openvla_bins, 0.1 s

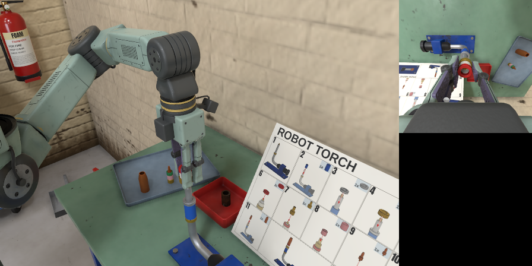R -27 80 697, 7 85 52, -62 -37 69, 28. Base. Camera 673, -7 -86 -51

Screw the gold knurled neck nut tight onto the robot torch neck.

128 130 129 128 127 127 38 128 128 128
